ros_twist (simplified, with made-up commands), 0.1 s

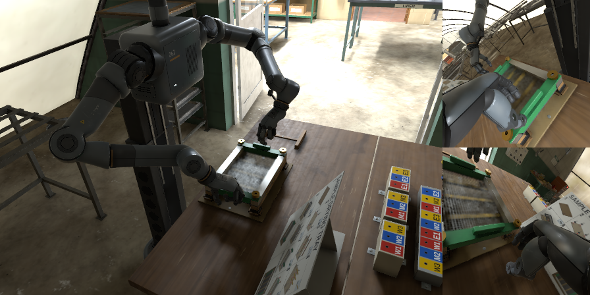R 392 -225 109, 1 0 -100, 82 57 0, 39, tips 17 19 123, 26 74 124, 6 74 125, -13 41 67. L 395 150 138, 0 0 -100, 32 95 0, 38, tips 17 -19 123, 26 -74 125, 6 -74 125, -13 -40 66. Base. Camera 795 -932 893, -41 71 -57, 88 46 -6

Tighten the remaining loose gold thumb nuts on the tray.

right_twist: {linear: {x: 0.002, y: 0.010, z: 0.033}, angular: {x: 0.00, y: 0.00, z: 0.29}}
right_gripper: {position: 0.039}
right_thumb: {thumb_x: 0.000, thumb_y: 0.000, thumb_z: 0.000}
right_index: {index_x: 0.000, index_y: 0.000, index_z: 0.000}
right_middle: {middle_x: 0.000, middle_y: 0.000, middle_z: 0.000}
right_ring: {ring_x: 0.000, ring_y: 0.000, ring_z: 0.000}
left_twist: {linear: {x: -0.001, y: -0.001, z: 0.025}, angular: {x: 0.00, y: 0.00, z: 0.29}}
left_gripper: {position: 0.038}
left_thumb: {thumb_x: 0.000, thumb_y: 0.000, thumb_z: 0.000}
left_index: {index_x: 0.000, index_y: 0.000, index_z: 0.000}
left_middle: {middle_x: 0.000, middle_y: 0.000, middle_z: 0.000}
left_ring: {ring_x: 0.000, ring_y: 0.000, ring_z: 0.000}
cmd_vel: {linear: {x: 0.000, y: 0.000}, angular: {z: 0.00}}
